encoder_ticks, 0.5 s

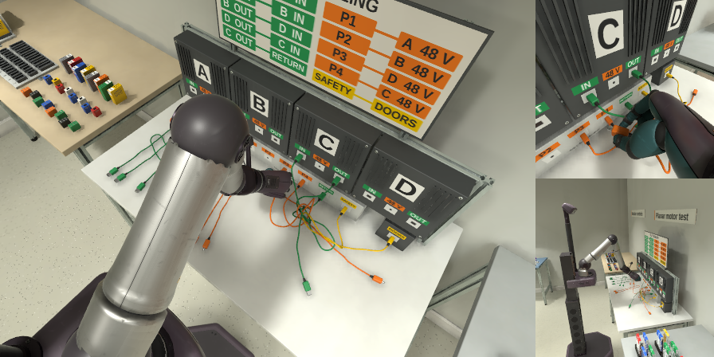R joints -5 53 14 106 57 -43 18, 622 86 974, 51 29 -81, 49 -87 0, 2, tips 17 35 125, 16 60 126, 7 45 63, -10 43 56, -22 42 51. Torso joints 825. Base. Camera 155 -194 1760, 46 32 -83, 60 -80 3
1990,2649,2210,3259,2693,1558,2256,2,17,35,125,16,60,126,7,45,63,-10,43,56,-22,42,51,825,0,0,2048

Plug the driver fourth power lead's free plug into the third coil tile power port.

1982,2681,2204,3138,2995,1465,2162,0,17,45,122,17,49,123,7,45,63,-10,43,55,-21,42,51,825,0,0,2048
